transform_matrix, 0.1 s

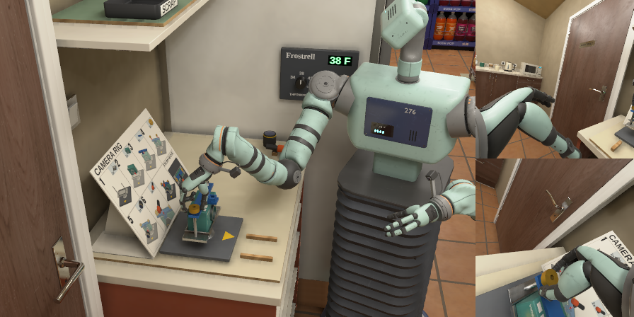R 580 -394 161, 0 0 -100, 75 -66 0, 19, tips 14 18 105, 12 61 105, 5 38 60. L 434 88 183, 26 -86 -45, -95 -16 -25, 81, tips 13 10 103, 18 -89 104, 3 -89 105. Base. Camera 1554 294 952, -76 -43 -48, -49 87 -1
right matrix: 0.664 0.748 0.000 0.580 0.748 -0.664 -0.003 -0.394 -0.002 0.002 -1.000 0.161; gripper: 0.019; thumb: 0.014 0.018 0.105; index: 0.012 0.061 0.105; middle: 0.005 0.038 0.060
left matrix: -0.141 -0.955 0.262 0.434 -0.492 -0.162 -0.856 0.088 0.859 -0.250 -0.446 0.183; gripper: 0.081; thumb: 0.013 0.010 0.103; index: 0.018 -0.089 0.104; middle: 0.003 -0.089 0.105
base: 0.000 0.000 0.000

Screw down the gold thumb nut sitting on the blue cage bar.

right matrix: 0.664 0.747 0.000 0.580 0.747 -0.664 -0.003 -0.394 -0.002 0.002 -1.000 0.161; gripper: 0.017; thumb: 0.001 0.021 0.105; index: 0.025 0.059 0.105; middle: 0.005 0.038 0.059
left matrix: -0.143 -0.954 0.263 0.434 -0.492 -0.162 -0.855 0.088 0.859 -0.251 -0.447 0.183
